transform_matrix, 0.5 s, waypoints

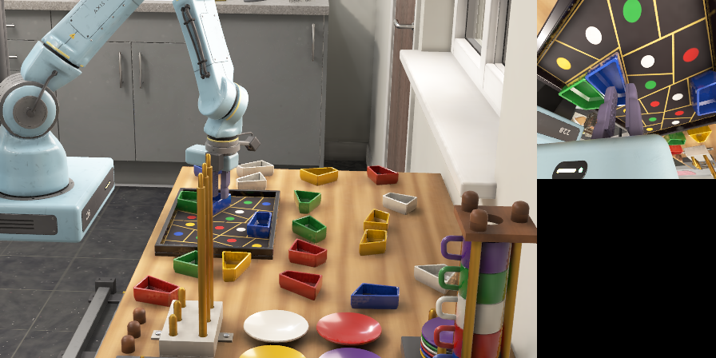R 454 -1 51, -2 1 -100, 91 -42 -2, 13. Base. Camera 633 -1724 678, -5 94 -33, 100 5 1
matrix: 0.417 0.909 -0.017 0.454 0.909 -0.417 0.007 -0.001 0.000 -0.018 -1.000 0.051; gripper: 0.013
base: 0.000 0.000 0.000

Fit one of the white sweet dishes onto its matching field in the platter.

matrix: -0.128 0.981 0.148 0.618 0.992 0.127 0.020 0.022 0.001 0.149 -0.989 0.065; gripper: 0.017
